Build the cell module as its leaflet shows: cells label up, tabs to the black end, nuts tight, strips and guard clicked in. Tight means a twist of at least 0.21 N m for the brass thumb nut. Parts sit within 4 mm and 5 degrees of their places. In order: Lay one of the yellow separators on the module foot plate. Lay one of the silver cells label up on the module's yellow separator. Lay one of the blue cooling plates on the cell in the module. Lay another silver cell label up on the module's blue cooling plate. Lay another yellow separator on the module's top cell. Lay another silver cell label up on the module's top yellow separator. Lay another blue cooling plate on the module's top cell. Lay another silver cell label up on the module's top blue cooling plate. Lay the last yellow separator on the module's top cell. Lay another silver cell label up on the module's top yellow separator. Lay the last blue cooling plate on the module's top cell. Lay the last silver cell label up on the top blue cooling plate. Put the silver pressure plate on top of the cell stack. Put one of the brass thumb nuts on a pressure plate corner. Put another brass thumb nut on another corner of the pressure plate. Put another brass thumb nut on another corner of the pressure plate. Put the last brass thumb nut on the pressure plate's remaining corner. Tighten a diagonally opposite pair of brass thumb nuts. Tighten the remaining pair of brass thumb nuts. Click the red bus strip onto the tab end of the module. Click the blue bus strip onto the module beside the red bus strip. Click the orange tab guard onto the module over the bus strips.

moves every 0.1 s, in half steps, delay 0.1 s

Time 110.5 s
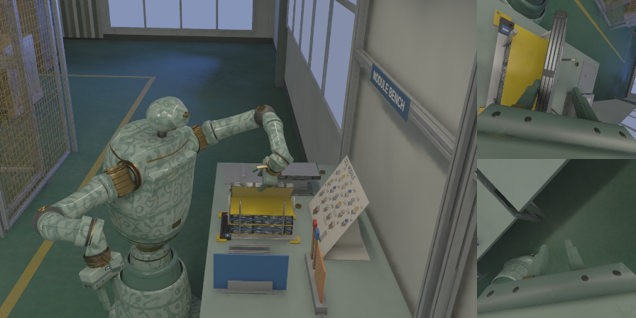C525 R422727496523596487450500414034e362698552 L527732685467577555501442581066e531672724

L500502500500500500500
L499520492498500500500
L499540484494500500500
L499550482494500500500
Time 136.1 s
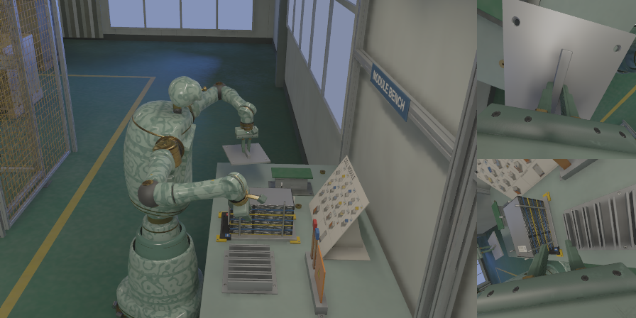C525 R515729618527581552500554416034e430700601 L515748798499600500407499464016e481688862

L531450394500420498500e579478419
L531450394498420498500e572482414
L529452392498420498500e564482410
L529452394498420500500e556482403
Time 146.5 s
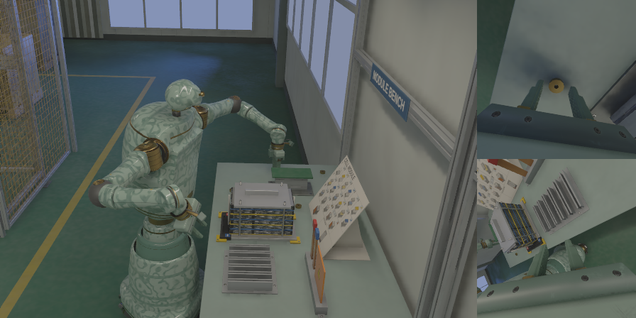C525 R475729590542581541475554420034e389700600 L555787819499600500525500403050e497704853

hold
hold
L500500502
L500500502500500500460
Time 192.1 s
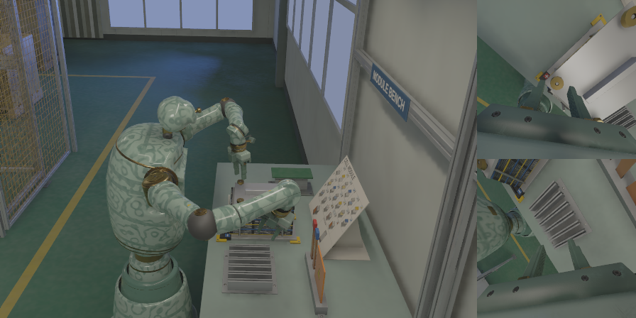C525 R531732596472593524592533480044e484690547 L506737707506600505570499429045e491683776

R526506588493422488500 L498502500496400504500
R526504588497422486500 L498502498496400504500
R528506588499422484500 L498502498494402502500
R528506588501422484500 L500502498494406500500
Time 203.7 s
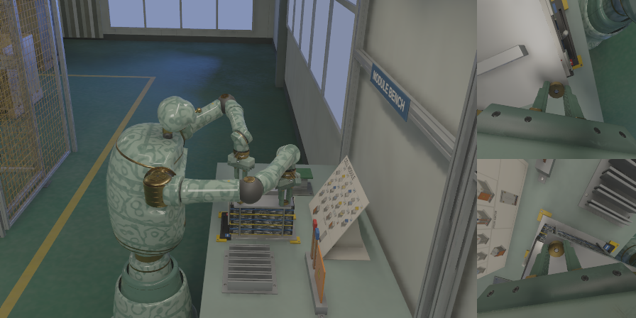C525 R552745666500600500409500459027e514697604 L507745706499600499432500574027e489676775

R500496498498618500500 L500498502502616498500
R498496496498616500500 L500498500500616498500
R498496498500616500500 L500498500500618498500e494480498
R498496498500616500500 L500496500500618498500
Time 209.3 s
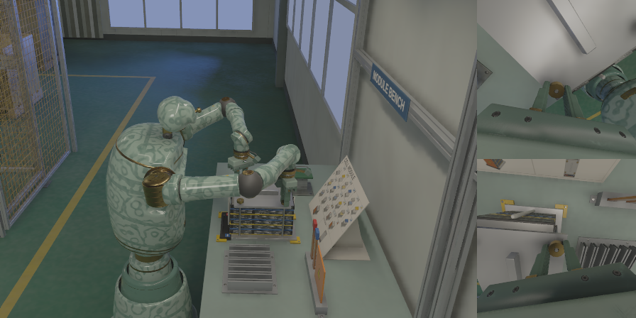C525 R552745666500600500509500400027e513691604 L507746706500600500408500460027e489680776

R498498496498618500500 L498496502502618498500
R498498498498620500500 L498496502502618498500
R498498498500618500500e502522500 L498496502500616498500
R498498498500618500500 L500496502500618498500
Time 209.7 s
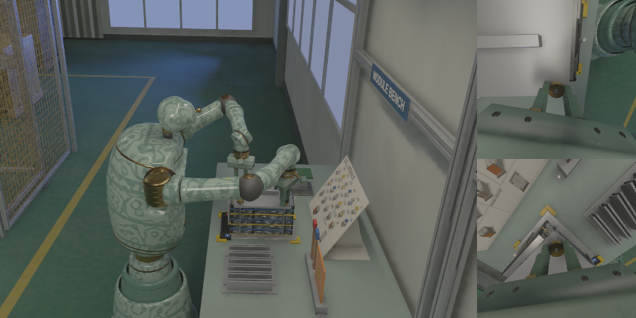C525 R552745665500600500427500431027e514695604 L507746706500600500412500547027e489677776

R498498498500618500500 L500496502500616498500
R498498498498618500500 L500496502500616498500
R498498498500616500500 L500496502500616498500e494480496
R498498498500618500500 L500496500500618498500
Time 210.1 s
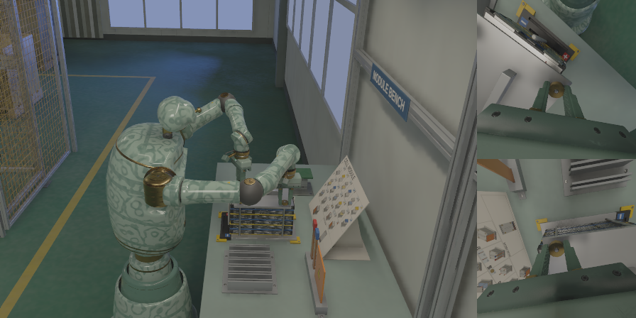C525 R552745665500600500401500514027e514699604 L507746706499600500482500598027e488674775

R498498498500616500500 L500496500500616498500
R498498498500608500500 L500496500500610498500
R500498498500568500500 L500496500500568498500
hold
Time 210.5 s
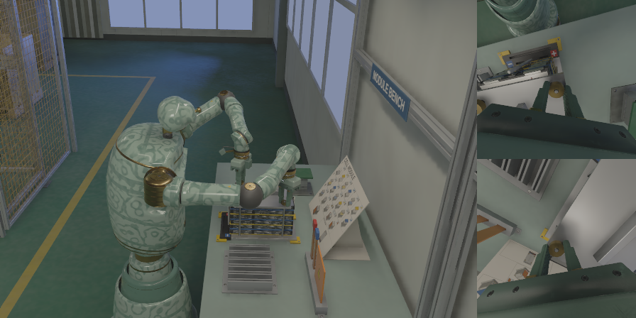C525 R552745665500600500436500577027e514702605 L507746706499600500552501585027e488672774

hold
L500496500500500498500
R500498498500492500511 L500496500500492498511
R500498498500450500500 L500496500500450498500
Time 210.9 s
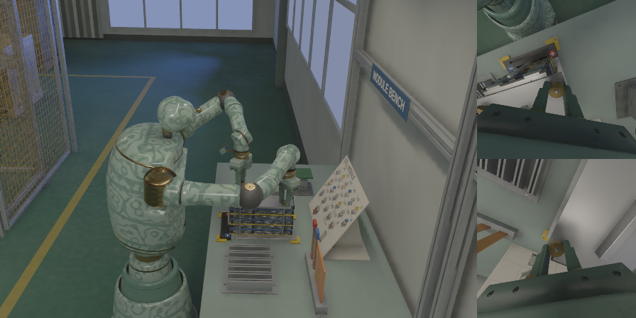C525 R552745665500600500436500577036e514702605 L507746706500600500551500586036e488672774

R498498498500404500500e500488498 L498496500500406500500
R498498500500386500500 L498500500500388500500
R498498502500382500500 L500500500500384500500
R498498500500382500500 L498500500500382500500
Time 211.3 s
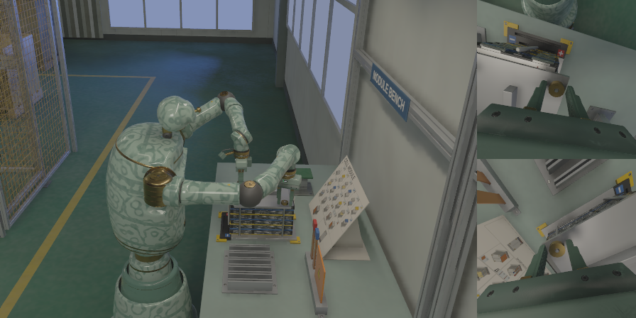C525 R552745665500600500400500507038e514699604 L507745706500600500475500597038e488674775

R498498500500384500500 L498498500500382500500
R500498500500384500500 L498498500500384500500e502508500
R500498500500384500500 L498500500498384500500
R500498500500384500500 L500500500498384500500
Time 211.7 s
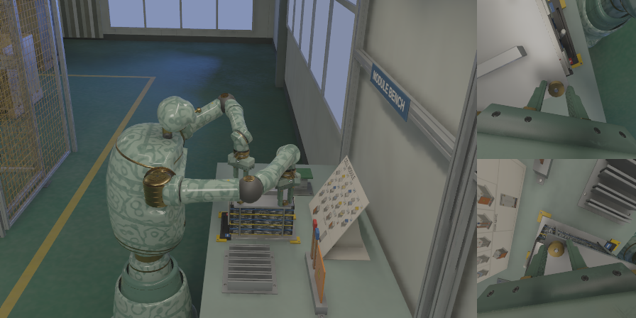C525 R552745665500600500432500427038e514694604 L507745706500600500409500541038e489677776

R498498500500382500500 L500498500500382500500
R498498500500384500500 L498498500500384500500
R500498500500384500500 L498500500500384500500
R498498500500382500500 L500500500500382500500
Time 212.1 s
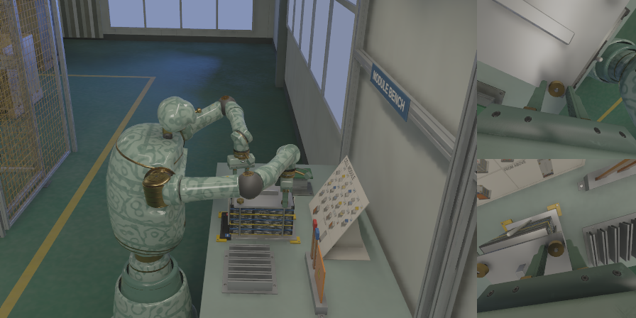C525 R552745665500600500515499401038e513690604 L507745706500600500411500454038e489680776

R498498500500384500500 L498500500500382500500
R498498498500384500500 L498498500500384500500e502510500
R500498500500382500500 L498498500500384500500
R500498500500384500500 L498500500500382500500
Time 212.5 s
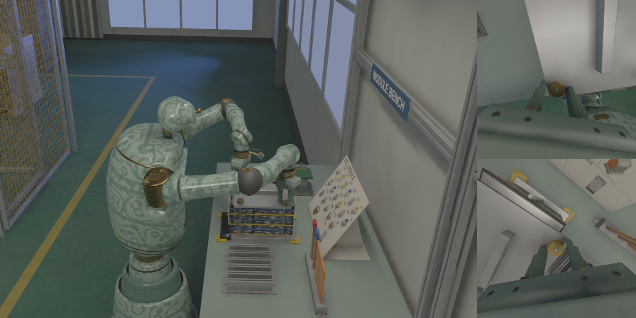C525 R552745665501600500587499450038e513687604 L507745706500600500481500402038e490683777

R498500500500384502500 L498500500500384500500
R498498500500384502500 L500498500500384500500
R500498500500382500500e500498502 L500500500500382500500
R500498500500382500500 L498500500500384500500
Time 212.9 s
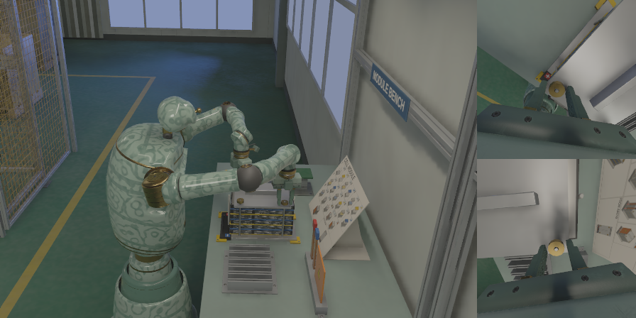C525 R552745665500600500593500536038e513685605 L507745706500600500565500424038e491688777

R498500500500384500500 L498500500500384500500
R498500500500384500500 L500500500500384500500
R498498500500384502500 L498498500500382500500
R500496500500382502500 L498498498500382500500
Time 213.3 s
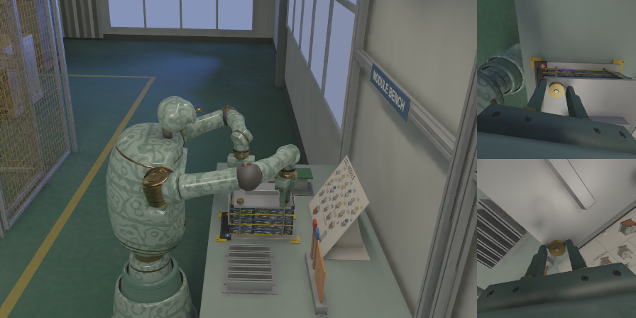C525 R552745665500600500530500595038e512683605 L507745707500600500600500503038e491693777

R500498500500390500500 L498500500500392500500
R498500500500432500500 L500500500500434500500
L500500500500478500500e500498500
hold
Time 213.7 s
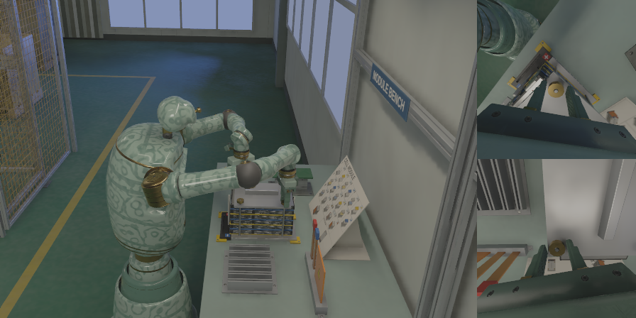C525 R552745665500600500478500597038e512682606 L507745706500600500585500553038e492696777

hold
R500498500500550500462 L498498500500550500462
R500498500500600500500 L498498500500600500500
R500498498500616498500 L500498500500616500500
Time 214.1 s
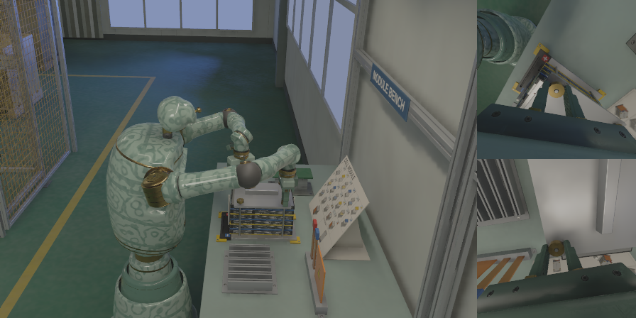C525 R552745666500600500514500599027e512682606 L507745707500600500598500518028e491694777

R498498498500618498500 L498498500500618500500
R498498498500618500500 L498498500500618500500
R498498498500618500500e502514494 L498498500500616500500
R500498498500618498500 L498498500500616498500
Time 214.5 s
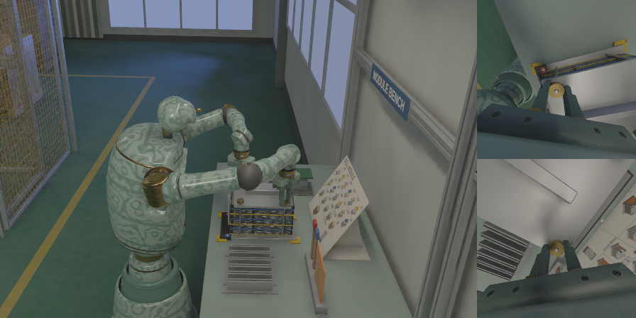C525 R552745665500600500587500550027e513684605 L507745706499600500576500435027e491689777

R500498498500616498500 L498498500500618498500
R500498498500618498500 L496498500500618498500
R500498498500618498500 L496498500500618498500
R500498498500618498500 L496498500500618500500e494472500
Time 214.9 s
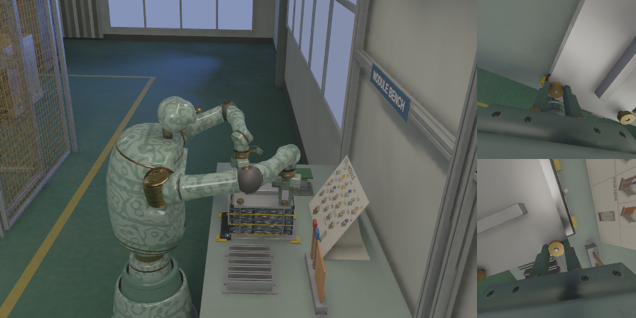C525 R552745665500600500593500464027e513687605 L507745706500600500496500400027e490685777

R500498498500618498500 L496498500502618500500
R500498498498616498500 L496498502502616498500
R500498498498616500500e502518500 L496498502502616498500
R500498498498618500500 L498498502502618500500
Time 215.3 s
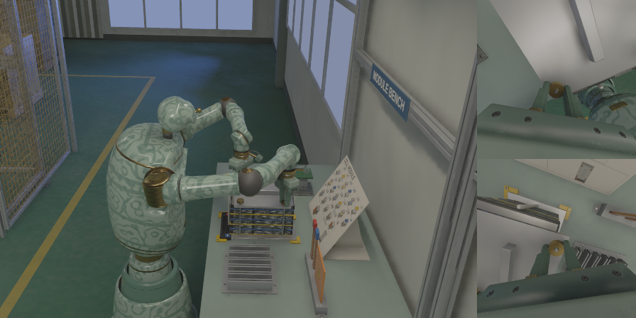C525 R552745666500600500530500405027e513690604 L507745706500600499419500441027e489680776

R500498498498618498500 L498498502502616500500
R500498498498618498500 L498498502502616498500
R500498498500618500500 L498496502502618498500
R500498496500618500500 L498496502502618498500
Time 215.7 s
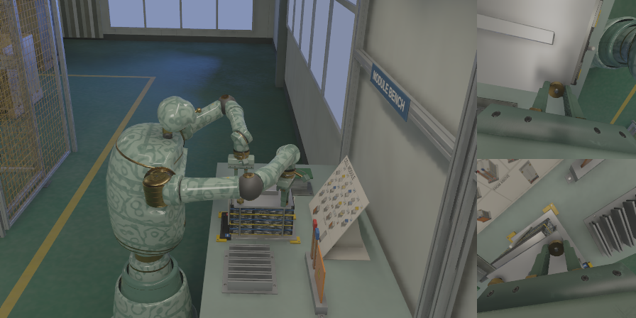C525 R552745666500600500444500417027e514693604 L507746706500600499404500526027e489677775

R500498496498616500500 L500496502502616498500
R500498496498618500500 L500496502502618498500
R500498496500618500500e502524502 L500496502500618498500
R500498496500618500500 L500496502500616498500
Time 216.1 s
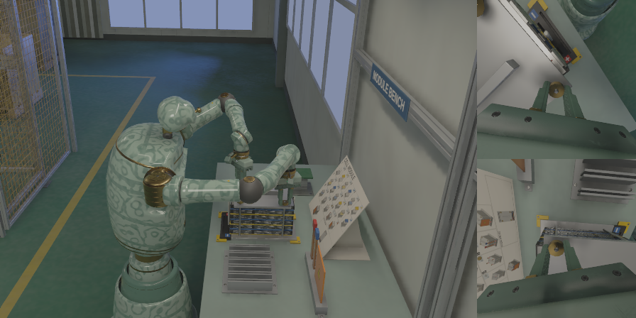C525 R552745666500600500400500492027e514697604 L507746706499600500460500592027e488675775

R498498498500618500500 L500496502500616498500
R498498498498618500500 L500496500500618498500
R498498498500608500500 L500496500500610498500
R498498498500568500500 L500496500500568498500
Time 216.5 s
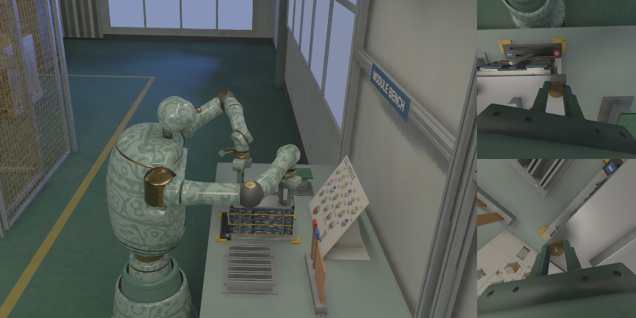C525 R552745666500600500429500571027e514702605 L507746706499600500544500590027e488672774

L500496500500524498500
R498496498500504500500
hold
R498496498500492500511 L500496498500492498511
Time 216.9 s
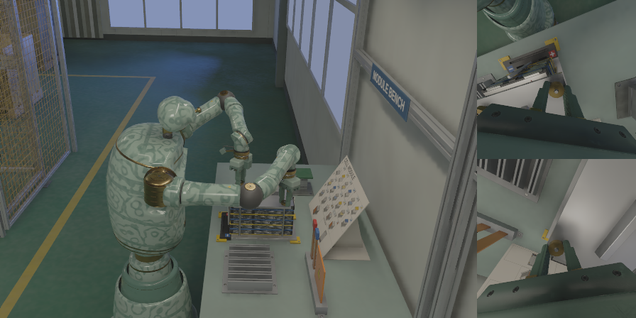C525 R552745666500600500438500578027e514702605 L507746707499600500554500584027e488672774

R498496498500450500500 L500496498500450498500e498494500
R498496496500404500500 L498498500500404498500
R498496496500384500500 L498500500500386500500
R498496498500380500500 L498500500498384500500
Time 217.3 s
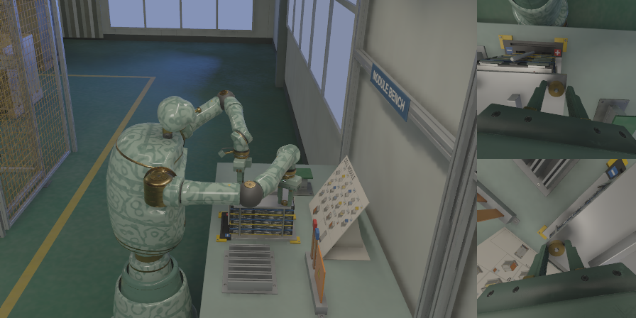C525 R552745665500600500405500530038e514699604 L507745706500600500497500600038e488673774

R498500500500382500500 L500498500498382500500
R500498500500384500500 L498498500500384500500
R500498500500382500500 L498500500500384500500
R500498500500382500500e500488502 L500500500500384500500
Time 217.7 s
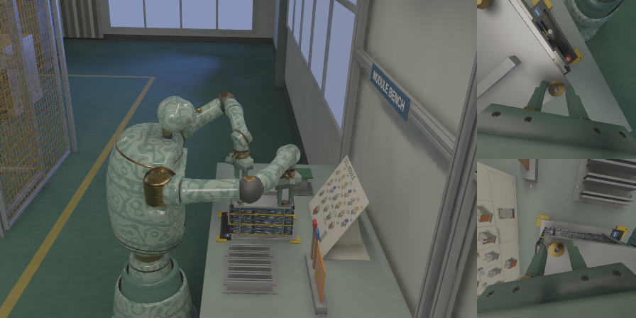C525 R552745665500600500418500443038e514694604 L507745706500600500420500560038e489676775

R498498500500384500500 L498498500500384500500
R498498500500384500500 L498498500500382500500
R498498500500384500500 L498500500498382500500
R498498500500384500500 L500500500498384500500e500510506
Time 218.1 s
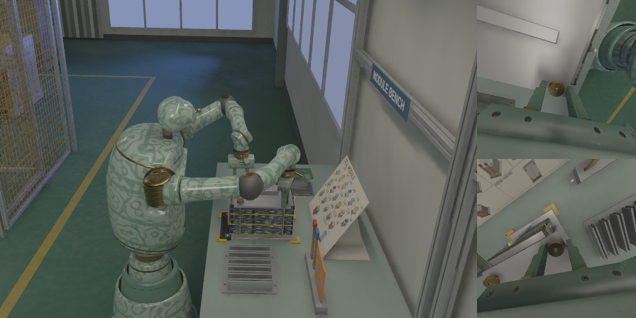C525 R552745665500600500492500400038e514691604 L507745706500600500403500475038e489680776

R500500500500384500500 L500498500500384500500
R500498500500384500500 L498498500500384500500
R498498500500384500500 L498500500500384500500
R498498500500382500500 L498500500500382500500
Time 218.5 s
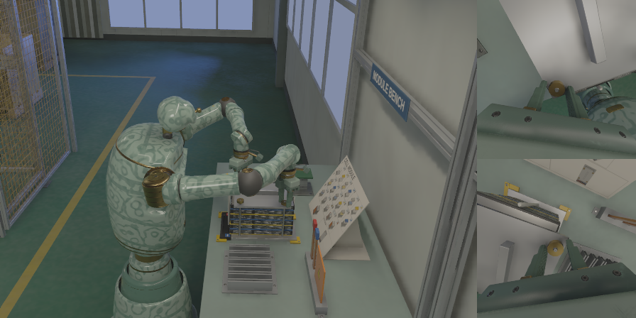C525 R552745665501600500573499432038e513687604 L507745706500600500459500409038e490682777

R500498500500382500500 L498500500500382500500
R500498500500384502500 L500500500500384500500
R498498500500384502500 L500498500500384500500
R498500500500382500500 L498498500500382500500
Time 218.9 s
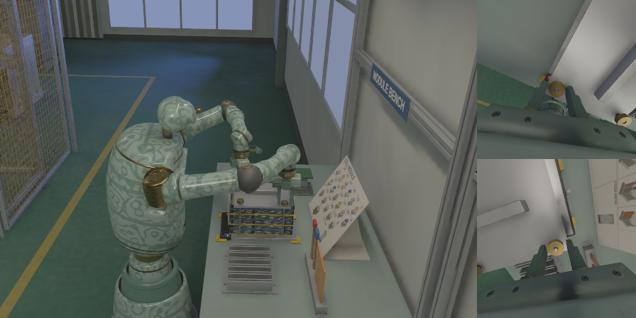C525 R552745665500600500599500514038e513685605 L507745706500600500545500411038e490687777

R498498500500382500500 L498500500500382500500
R500498500500384500500 L498500500500384500500
R500498500500382502500 L500500500500382500500e502516502
R498500500500390502500 L500500500500390500500
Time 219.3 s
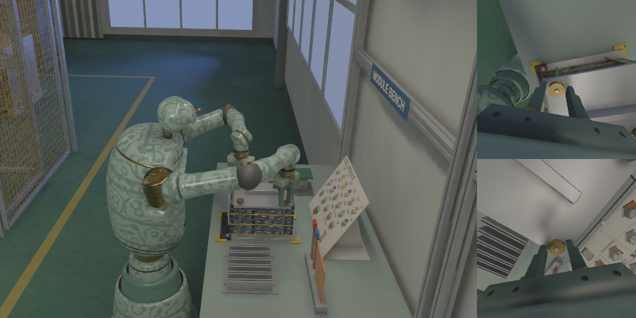C525 R552745665500600500550500586038e512682606 L507745707500600500598500480038e491691777

R498498500500434500500 L498498500500434500500
R498498500500478500500 L498498498500478500500
hold
hold
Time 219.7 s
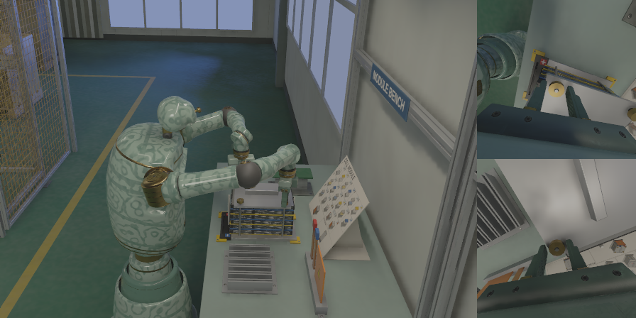C525 R552745665500600500522500598038e512682606 L507745706500600500599500511038e491693777

R500500500500550500462e502510498 L498500500500550500462
R500500500500600500500 L498500500500600500500
R498498498500616500500 L500498500500616500500
R498498498500616498500 L498498500500618500500
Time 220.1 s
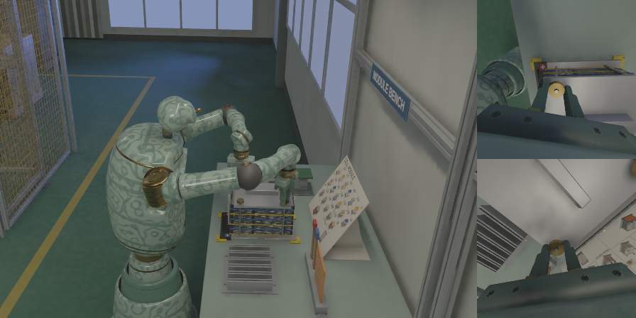C525 R552745665500600500573500568027e512684605 L507745706500600500588500453029e491690777

R498498498500618498500 L498498500500616500500
R500498498500618500500 L498498500500616500500
R500498498500616500500 L498498500500616500500
R500498498500616498500e502516494 L498498500502618498500
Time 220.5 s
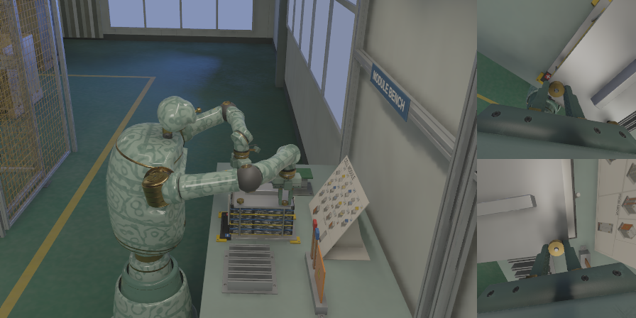C525 R552745665500600500599500486027e513685605 L507745706500600500519500402029e490686777

R500498498500618498500 L498498500502618498500
R500498498500618500500 L498498500500618500500
R500498498500618500500 L498498502502618500500
R500498498498616500500 L498498502502616500500
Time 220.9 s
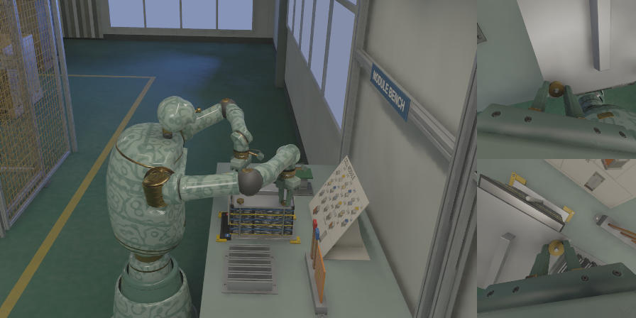C525 R552745665500600500551500414027e513689604 L507745706500600500435500424029e490682776

R500498498498616500500 L498498502502616500500e496476496
R500498498498610498500 L498496502500610498500
R500498498498570498500 L498496502500568498500
R500498496500526500500 L498496502502524500500
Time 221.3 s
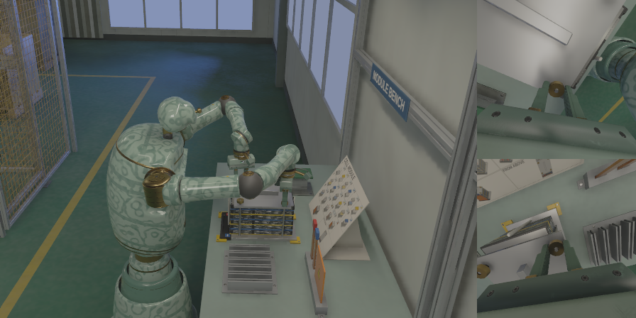C525 R552745666500600500481500402027e514691604 L507746706500600499401500486029e489679776

hold
hold
R500498498498540500500 L498496502502540498500
R500498498498574500500 L498496502502574498500
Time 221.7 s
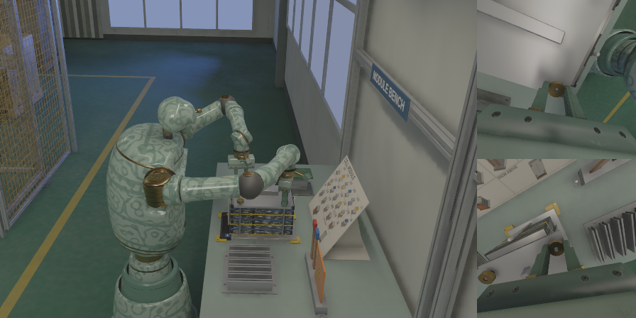C525 R552745666500600500467500406027e514692604 L507746706500600500400500501029e489678776

R500498496500554500500 L498496502500554500500
R500498496500520500500 L498496502500520500500
hold
hold
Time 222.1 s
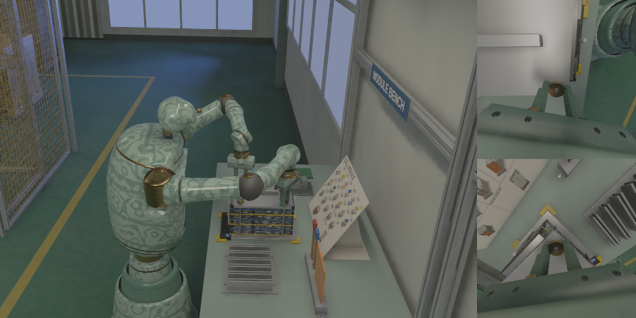C525 R552745666500600500446500416027e514692604 L507746706500600499403500525029e489677776

R500498496498546498500 L498496502502544498500
R500498496498592500500 L498496502502590498500
R500498496498608500500e500522502 L498496502502606500500
R500498496498600500500 L500496502500600500500
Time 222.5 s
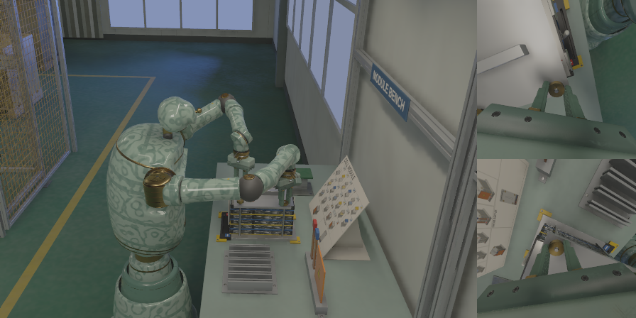C525 R552745665500600500410500455029e514695604 L507746706500600500429500571029e488675775

R498498500500564500500 L500496500500564500500
R498498502500524500500
L498498500500504498500
hold
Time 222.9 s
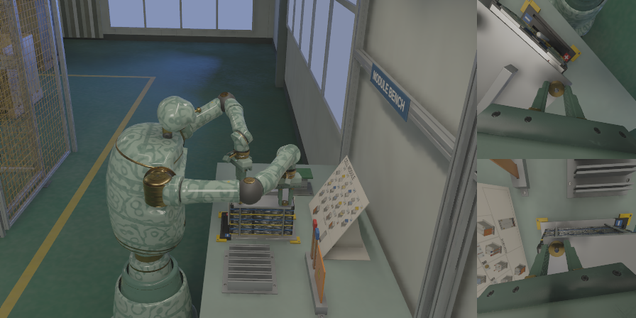C525 R552745665500600500402500482029e514697604 L507745706500600500452500588029e488675775

hold
R498498500500546500500 L498498500500546500500
R498498500500592500500 L498498500500590500500
R500498500500606500500 L498498500500604500500
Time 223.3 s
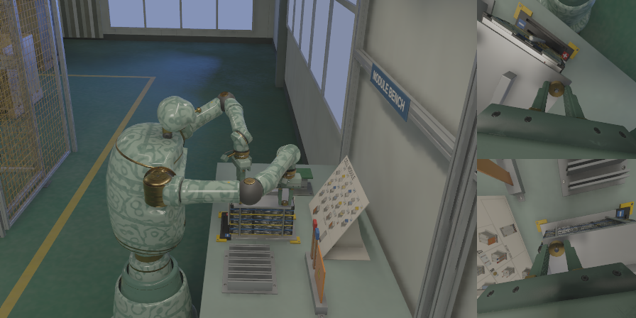C525 R552745665500600500401500517028e514698604 L507745706500600500483500599029e488674775

R500500500500600500500 L498498500500602500500
R500500500500566500500 L500498500500566500500
hold
hold
